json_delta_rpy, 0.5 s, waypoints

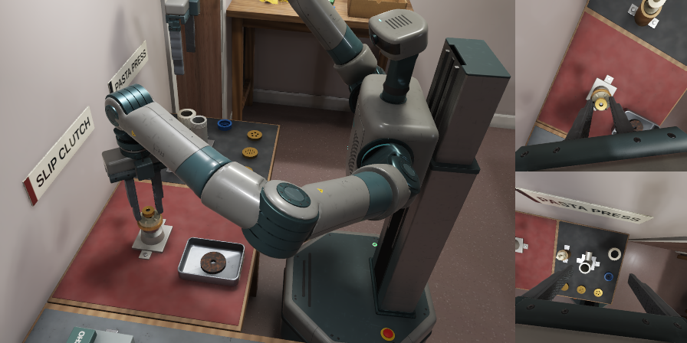R 613 -38 252, 0 0 -100, 0 -100 0, 128. L 610 383 93, 0 0 -100, -83 -55 0, 37. Base. Camera 330 1034 770, 5 -77 -64, -99 -10 4

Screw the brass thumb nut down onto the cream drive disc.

{"right": {"position": {"x": 0.1, "y": 0.1, "z": 0.0}, "rotation": {"roll": 0.1, "pitch": -0.1, "yaw": 0.0}}, "left": {"position": {"x": -0.1, "y": -0.2, "z": 0.3}, "rotation": {"roll": 0.0, "pitch": 0.1, "yaw": 70.5}}, "base": {"forward": 0.0, "left": 0.1, "turn_left": 0.0}}
